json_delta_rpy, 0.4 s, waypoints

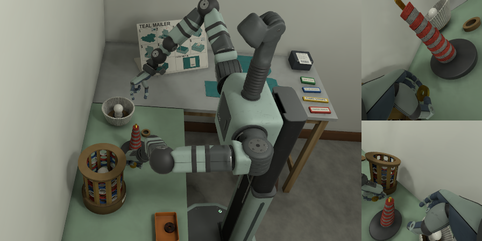R 421 -313 257, -6 45 -89, 99 14 1, 27, tips 13 12 105, 13 66 106, 5 37 62, -8 33 55. L 448 -85 60, -1 1 -100, -85 53 1, 17, tips 14 -19 91, 14 -58 92, 5 -38 53, -8 -36 47. Base. Camera 495 928 1368, -16 -69 -70, -99 11 11

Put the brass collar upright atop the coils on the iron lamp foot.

{"right": {"position": {"x": 0.0, "y": 0.1, "z": 0.1}, "grip": 0.34, "thumb": {"thumb_x": 0.3, "thumb_y": -0.1, "thumb_z": 0.0}, "index": {"index_x": 0.0, "index_y": -0.8, "index_z": 0.0}, "middle": {"middle_x": -0.7, "middle_y": 0.0, "middle_z": 0.2}, "ring": {"ring_x": 0.0, "ring_y": 0.2, "ring_z": -0.6}}, "left": {"position": {"x": -70.5, "y": -1.3, "z": 38.6}, "rotation": {"roll": -8.7, "pitch": 2.9, "yaw": 2.9}, "grip": 0.02, "thumb": {"thumb_x": 0.3, "thumb_y": -3.6, "thumb_z": -1.4}, "index": {"index_x": 1.0, "index_y": 6.6, "index_z": -2.3}, "middle": {"middle_x": 0.0, "middle_y": 0.0, "middle_z": -0.1}, "ring": {"ring_x": 0.0, "ring_y": 0.0, "ring_z": -0.1}}, "base": {"forward": 0.1, "left": 0.0, "turn_left": 0.0}}
